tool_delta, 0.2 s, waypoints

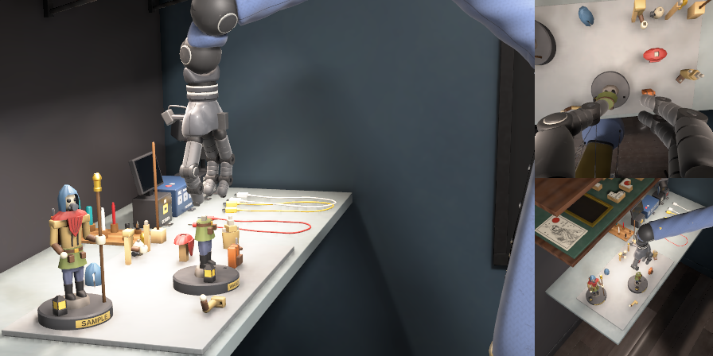R -124 358 1644, 1 100 2, 41 -3 91, 50, tips 0 -37 176, 15 35 178, -15 36 178. Base. Camera 548, 0 20 98, 100 2 0

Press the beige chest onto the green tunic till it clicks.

R514545512501499515501t500499501i500499500m500500500 B500500500
